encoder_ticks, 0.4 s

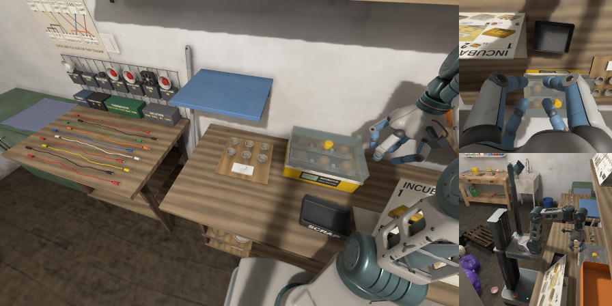R joints 38 -30 -1 87 4 93 -57, 506 -150 1149, 3 0 -100, 70 71 2, 46, tips 0 -32 158, 33 0 158, 0 33 158, -33 0 158. Torso joints 578. Base. Head 18 48. Camera 15 187 1548, 64 21 -74, 31 -95 0
2482,1704,2032,3036,2090,3106,1398,46,0,-32,158,33,0,158,0,33,158,-33,0,158,578,0,0,2048,2253,2595

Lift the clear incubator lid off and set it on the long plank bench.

2360,1772,2159,2989,2065,3010,1478,46,0,-33,158,32,0,158,0,33,158,-33,0,158,578,0,0,2048,2251,2594
